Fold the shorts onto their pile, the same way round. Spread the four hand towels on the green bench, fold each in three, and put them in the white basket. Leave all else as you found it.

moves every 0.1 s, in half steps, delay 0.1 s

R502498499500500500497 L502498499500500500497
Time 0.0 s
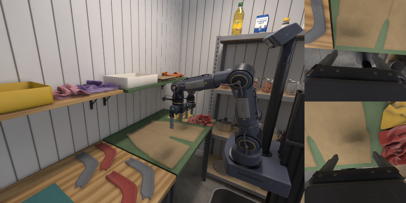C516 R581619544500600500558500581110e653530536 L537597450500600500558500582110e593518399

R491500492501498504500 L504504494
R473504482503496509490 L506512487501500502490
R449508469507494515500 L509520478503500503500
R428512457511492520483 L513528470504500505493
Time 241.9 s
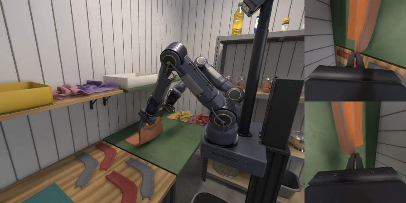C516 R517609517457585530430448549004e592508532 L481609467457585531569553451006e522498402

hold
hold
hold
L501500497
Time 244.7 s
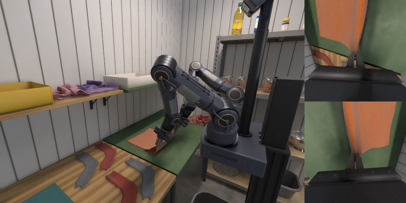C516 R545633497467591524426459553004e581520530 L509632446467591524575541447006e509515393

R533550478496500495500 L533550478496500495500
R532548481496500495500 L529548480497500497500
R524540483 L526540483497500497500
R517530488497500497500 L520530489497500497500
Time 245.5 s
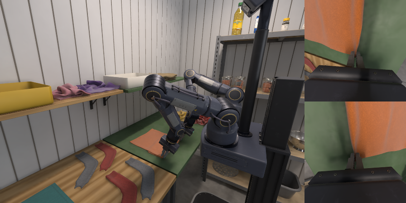C516 R553646492471593521424464554004e574531530 L517646441471593521576536446006e502530393

hold
hold
L503498501
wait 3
R502498499500500500510 L502496499500500500504
R502496499500500500523 L502494499500500500521
R504494499 L504492499
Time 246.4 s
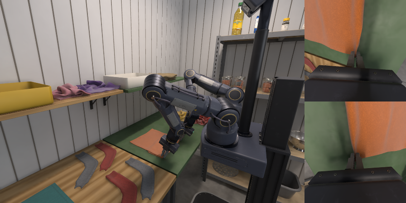C516 R553646492471593521424464554004e574531530 L517646441471593521576536446006e502529393

R504492499499500498532 L504492499499500498530
R503492497 L502492499
R501494497 L501492497497500499500
R502496499
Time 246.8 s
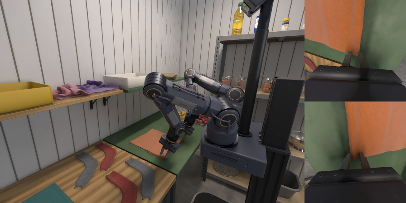C516 R553644492472594520424465555035e575530530 L517644441472594521576535446031e503527393

hold
hold
hold
R503488501497500497503 L503488503499500498503
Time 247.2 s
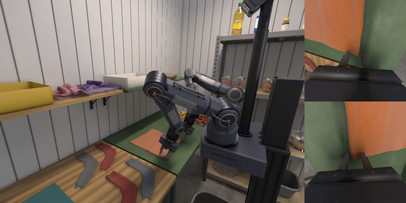C516 R553644491472594520424465555036e575529530 L517644440472594520577534445036e503526393

R504474505496500495508 L502476506496500495508
R500464513492500490500e535456516 L497464509492500490500
R491462518489500485500e542454519 L488462515489500487500
R477472525488500483500 L476472523489500485500
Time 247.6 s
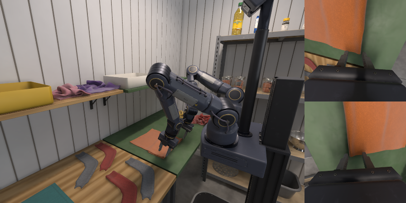C516 R553639493477596517422472556044e579524531 L516639442477596516578528444044e507518396

R465486527489498485500 L466486530490500484500
R456494532489500487500 L456492534491498486500
R454496532492500488500 L453494535492498490500e506496530
R455496534492500490500 L455496534492500490500
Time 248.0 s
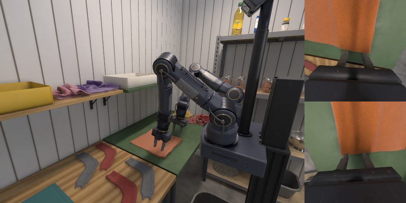C516 R545636499488599509420485558044e585520535 L508636448487599509581516443044e514507409

R456498532493500492500 L458498531494500489500
R465498527496500493500 L467498526495500491500
R474498522496500495500 L475498519496500493500
R487498511 L487498511
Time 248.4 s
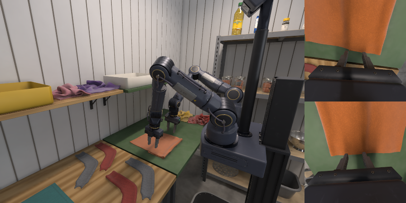C516 R536636506495600504419493558044e586525540 L499636455494600504582507443044e510513408

hold
hold
hold
R494504506499500498509 L494504506500500500510
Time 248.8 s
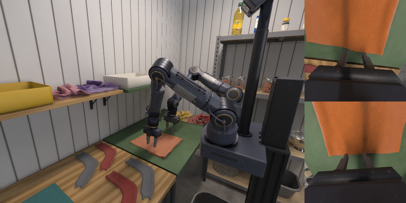C516 R535636506494600504419493558044e586526540 L499636455494600504582507443044e510513407

R486510513499500498529 L486510513497502499530
R474516522499500496500 L476516523496502495500
R470518525496500495540 L469518527496502493540
R470520523496502493537e489546512 L469520527496502493534
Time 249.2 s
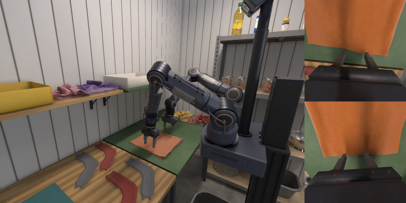C516 R531638509497600503419496558064e584529541 L495638459497600502581504442066e508517409

R475520521496502493539 L474520523496502495537
R484520514496500495500 L484518516496502495500
R492520507497500497500 L492520509
R497524503 L497524503497500499500
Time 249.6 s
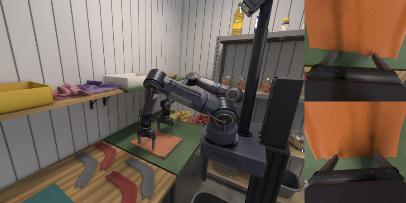C516 R526643513501600499419502559110e582537542 L489642463501600499580499440110e504525412

R501524502 L500524500
R502516499 L500514500
L503504501
hold
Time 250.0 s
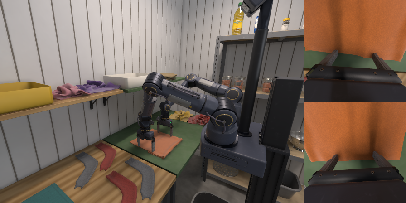C516 R526647513502600499419502559110e581540542 L489647463502600498581498441110e502529414

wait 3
R500498500
hold
hold
R502498499
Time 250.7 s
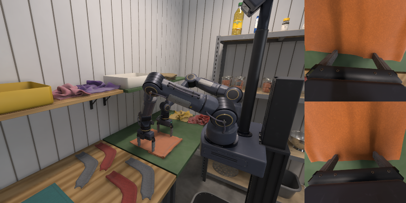C516 R526647513502600499419502559110e581541542 L489647463502600499581498441110e502529414

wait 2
R502500499 L502500499
R502502499 L502504499
R502506499 L502506499
R502508499 L502506499
R502508499 L502506499
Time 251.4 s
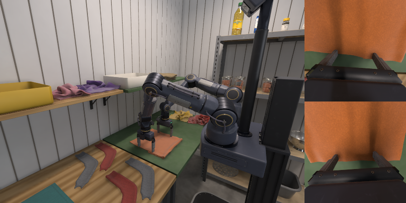C516 R526648513502600499419502559110e581541542 L489648463502600499581498441110e502530414

R503506501 L502508499
R503506501
hold
R502506499 L502506499
hold
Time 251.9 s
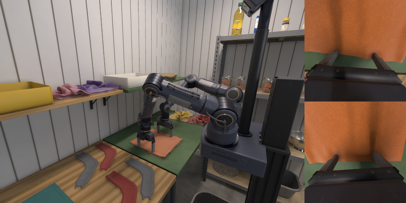C516 R526648513502600499419502559110e580542542 L489648463502600498581498441110e502530415

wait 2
R502506499500500500490 L502506499500500500490
R503506501500500500490 L502506499500500500490
R503506501500500500490 L502504499500500500490
hold
L502506499
hold
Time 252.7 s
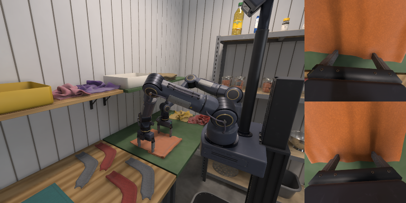C516 R526648513502600499419503559100e580542542 L489648463502600498581498441100e502531415

R502504499500500500490 L502506499500500500490
R502506499500500500490 L502504499500500500490
R502506499500500500490 L502504499500500500490
R502506499500500500490 L502506499500500500490
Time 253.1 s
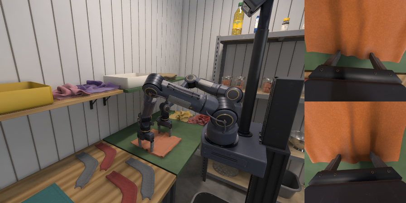C516 R526648513502600498419503559091e580542542 L489648463502600498580497441091e502531415

R503506501500500500492 L502506499500500500490
hold
R503506501500500500490 L501506497500500500490
R503506501502500499490 L501504497500500500490
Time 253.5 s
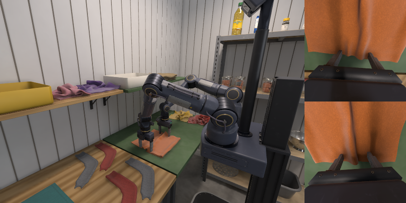C516 R525648513502600498419503559074e580542542 L489648463502600498580497441082e502531415

R503506501502500499492 L501506497500500500490
R504506501500500500500 L502506499500500500490
R504506501500500500490 L502504499500500500490
R503506501499500498490 L502506499499500498490
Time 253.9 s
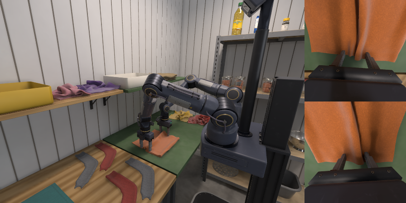C516 R526648513503600498419503559057e580542542 L489648463503600498580497441063e502531414

R503506501499500498491 L502506499499500498490
L501504497500500500490
R502506499500500500490 L501506497498500501490
L501506497498500501490
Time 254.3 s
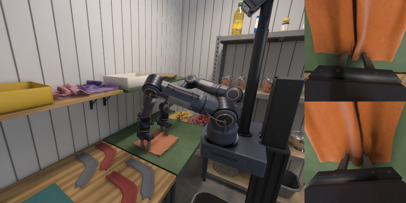C516 R526648513504600497419505559040e580543542 L489648463504600498580496440044e502531414

R502508499499500498492 L502506499499500498490
L502504499499500498490
R503506501499500498490 L501506497497500499490
R503506501497500499490 L501506497497500499490
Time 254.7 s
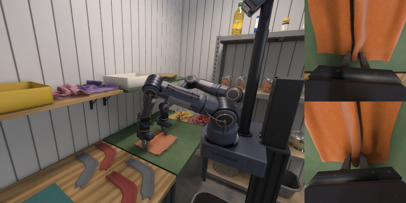C516 R526648513505600497419506559024e580543542 L489648463505600497580494440026e501532414

R503506501497500497492 L501506497497500497490
R503506501499500496500 L499506498497500497500
R503506501499500496494 L501506497497500497493
R503506501499500496494 L501506497499500498493
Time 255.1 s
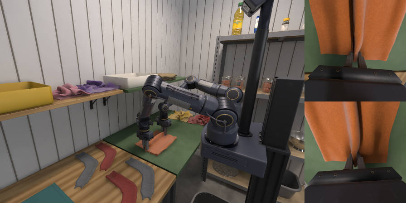C516 R525648513507600495419509559009e580544542 L489648463507600495580491440010e501533415

R504506501499500498495 L501506497499500498495
R504506501500500500495 L501506497499500498495
R504506501500500500495 L501506497498498501495
hold
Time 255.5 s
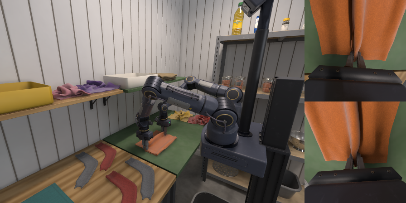C516 R525648513508599494420510559009e580545542 L489648463508599494580490440010e501533415

R504508501 L501504497500500500500
L501506497
hold
hold
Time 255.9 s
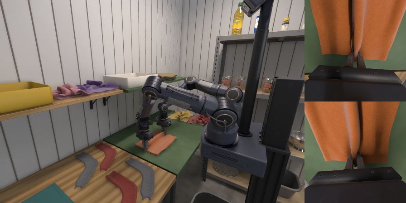C516 R525648513508599494420510559009e580545542 L489648463508599494580490441010e501533415

R503496501503500503500 L501496497502500506500
R503484503507500508500 L499484498505500509500
R499468504511500515500 L496466501510500516500
R499452504515500518500 L496452501513500519500
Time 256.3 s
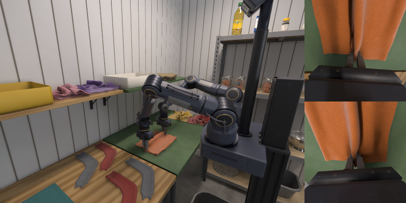C516 R525646514504600497419505559009e581540542 L489646463504600497580495441009e503529414

R497444503516502522500 L497444503516500522500
R495446504516502522500 L495446504516498522500
R492448507516500522500 L491446505516498522500
R489446510516498522500e516450484 L488448508516500522500
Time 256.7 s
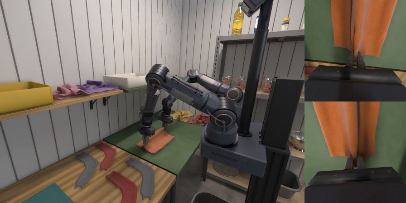C516 R524637514491599507420489559009e583529540 L488637464491599506580511441009e507518412

R486448513516500522500e514456485 L485450511516500522500
R482448515518500521500e513458483 L484448514517500524500
R482450515518498521500e510460480 L483448512517498524500
R484452514516498522500 L485452511516498522500
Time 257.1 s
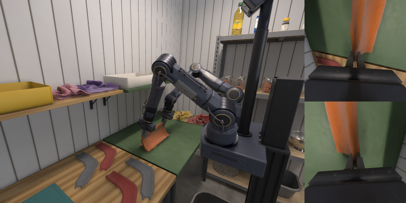C516 R521626517476595518423470557008e587519536 L484626466475595517577530444009e514507412

R487460511515498520500 L488460508515498518500e527470506
R492472507511500515500 L493472504511498515500e518482502
R497486503507500508500 L499484503
hold
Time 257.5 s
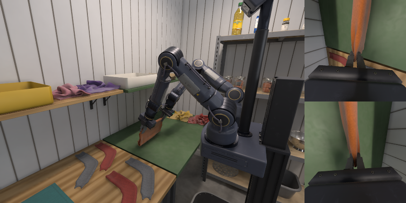C516 R518618519463589527428454552008e589512533 L482618468462589527572547449009e521500413

L502498499501500502500
hold
hold
hold
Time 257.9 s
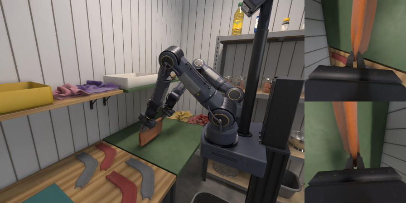C516 R518618519462588528428453551008e589512533 L482617468461588527572547449009e521500413

hold
hold
hold
hold
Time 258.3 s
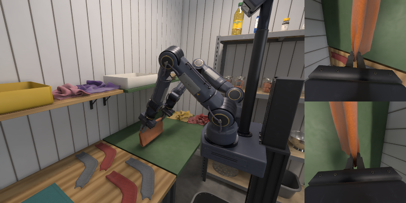C516 R518618519462588528428453551008e589512533 L482617468461588527572547449009e521500413

hold
hold
hold
hold
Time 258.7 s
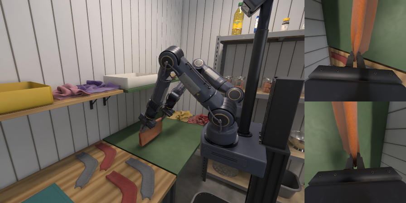C516 R518618519462588528428453551008e589512533 L482617468461588527572547449009e521500413

R511502494501500502500 L509502495
R521506487 L519506487
R530512477501498504500 L530512477
R538516470 L539518472503502501500
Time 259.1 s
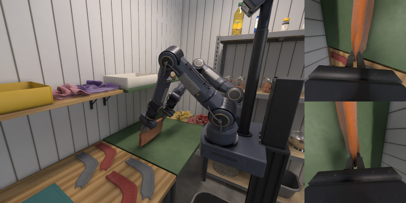C516 R520618518462588528428453551008e589511532 L483618467461588527572547449009e521500412

R542522469 L543520471
R545522470 L545522470
R545524470 L545524470500500500500
R543524471500500500500 L543526471
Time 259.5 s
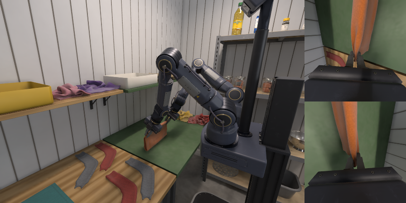C516 R528623512461588528428452551008e588512531 L492623461461588528571548449009e517503406

R541528471499500498500 L541528471499500498500
R541532471 L541530471
R538534475499500498500 L540532474497500499500
R538536475 L538536475
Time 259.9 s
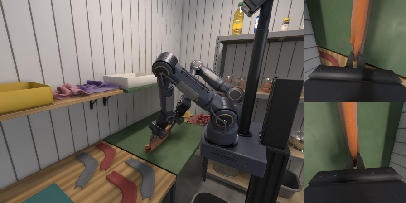C516 R537629505462588527428453551008e583516530 L501629455462588527572547449009e511511401

R536538475 L536538475
R536540475497500499500 L534540476499500498500
R535540478 L535540478e473548501
R533540478499500498500 L533540478499500498500e475550502
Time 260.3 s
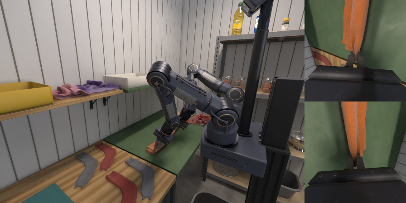C516 R543637501463589526427454551008e579522530 L507637450463589526572545448009e507518399

R526534483499500498500 L526534483e479544501
R517526488 L519524487499500498500e487534498
R511514494 L511512494e494518500
R506504498 L506504498e498508501
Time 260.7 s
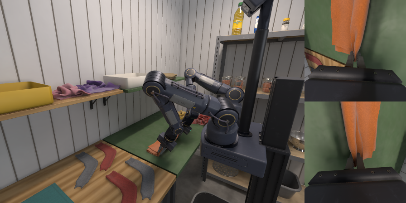C516 R548644497464590526427456552008e575530530 L512644447464590526573544448009e502527400

Le501504502
hold
R502498499500500500509 L502498499498500501507
L502496499
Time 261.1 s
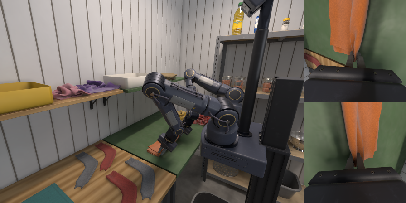C516 R549645497464590526427456552008e574531530 L513645447465590526573544448009e502528399

R504496499500500500514 L503496497500500500513
R506494498 L505494496
R508492497500500500517 L507492496500500500515
R508490497 L508490497
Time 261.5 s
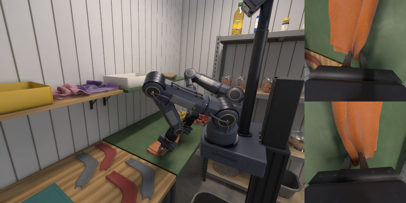C516 R549644496464590525427456552036e575530530 L513644446465590526573544448036e502527399

R505490496500500500516 L508492497498500501516
R505492496 L508492497
R508492497500500500509 L507492496500500500509
R506492498 L505492496
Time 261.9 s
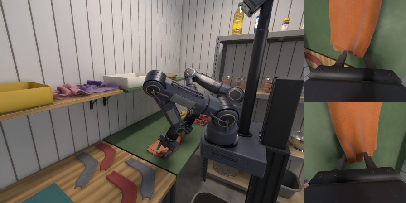C516 R550642496464590526427456552058e575529529 L514642445465590525573543447058e503526400

R506494498 L503494497
hold
hold
hold
R504494499496500495500 L504492499497500497500
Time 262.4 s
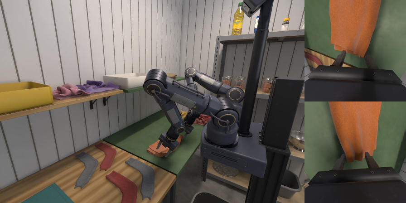C516 R551641496464590525427456552060e575528529 L515642445465590525573543447060e503525399

R505486496493500492500 L508486497494500494500
R507478496492500488500 L509476497490498489500
R511472494489500485500 L511472494488500483500
R511468494487500481500 L511468494487500481500
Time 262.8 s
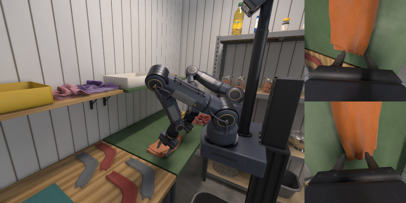C516 R551639495469593522425462554060e578523530 L516639444469593521575538446060e506519401

R510468492487500481500 L513468494488500483500
R508474493489500487500 L511474496491500486500
R507482496492500490500 L508480497494500489500
hold
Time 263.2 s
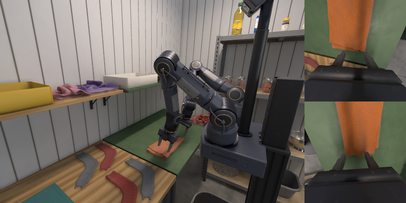C516 R553633494481597514421476556060e584515530 L518633443480597514579524443060e516505406

L502496499497498499500
R502498499
R502498499
R500498500498500501500 L503500501500500500496
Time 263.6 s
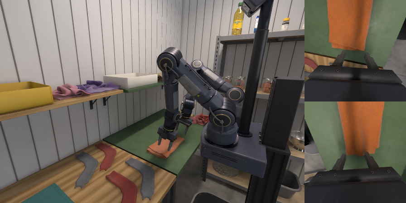C516 R553632493483598512420479557060e585514531 L518632443483598512580521444060e519502409

R492500507497500499500 L497500505499502498500
R478502516497500497495 L490502514499502496487
R462504525497500497500 L480504523497500497500
R451506531496500495492 L476506529496500495481
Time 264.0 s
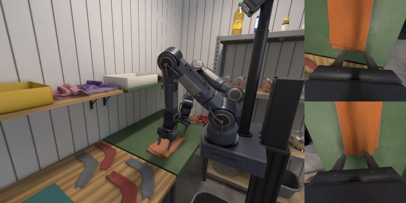C516 R551632495484598511420481557060e586515532 L517632444484598511580519443056e519501411

R448506534496500493500e498530524 L473506532496500495500
R444506536496500493491e496536527 L471508533496500493488
R446508535496500493500e495538523 L471510533496500493500
R448510532496500493495e491540518 L472510530495500491484
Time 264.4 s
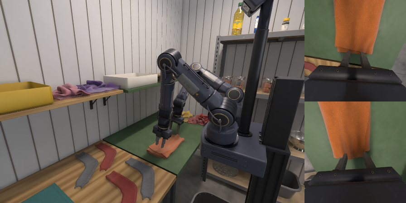C516 R540634502489599508419487557049e586520536 L511634451488599508581514443025e519503417

R450514532493500492500 L473512532492502490500
R450520532493502492500 L474518534492502490495
R451530531493500492500 L472528535494500489500
R458536527496500493500 L473532532496500493495
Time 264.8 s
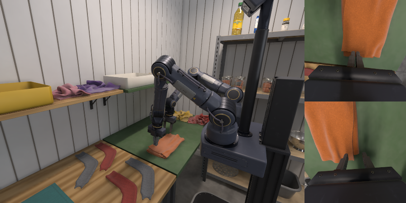C516 R529637509495600503419494558044e583529540 L504637458495600503581506442003e512511415

R474536517496500495500 L480530523496500495500
R488530508497500497500 L490524514497500497500
R497518503 L497514503
L502504499
